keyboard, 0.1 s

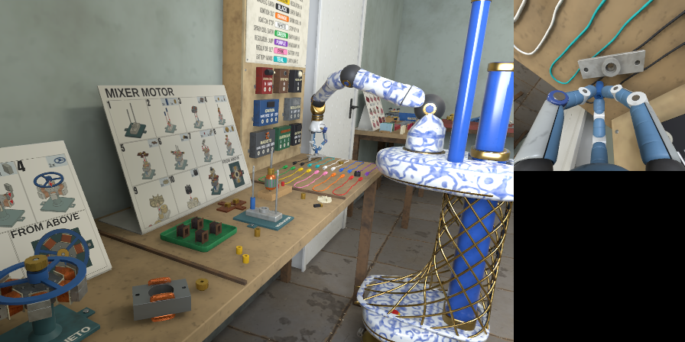R 326 353 1931, 4 100 7, -97 3 23, 10, tips 0 -14 146, 10 6 146, -12 6 146. Base. Camera 412, 1 25 97, 100 -3 0

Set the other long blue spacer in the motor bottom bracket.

> d1 r19 s9 x10
